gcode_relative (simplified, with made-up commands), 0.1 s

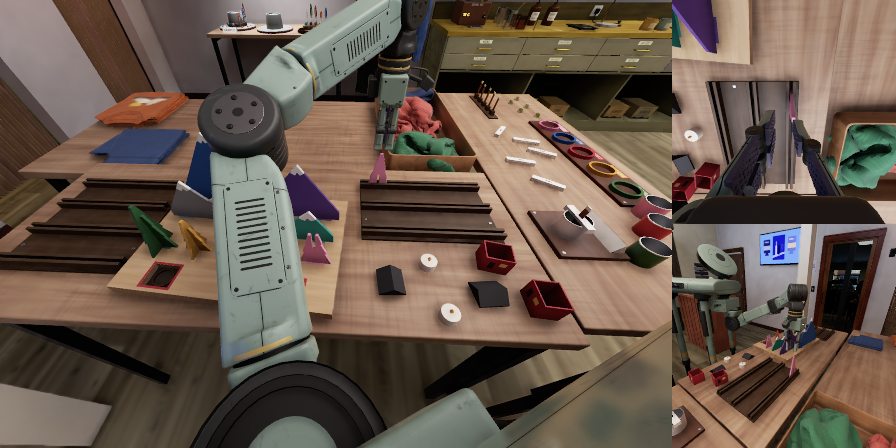R 696 -355 1015, -1 0 -100, 90 -44 -1, 22. Base. Camera 229 -31 1308, 63 -27 -73, -39 -92 0

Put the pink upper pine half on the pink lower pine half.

G91 G1 X1.2 Y-1.8 Z-4.5
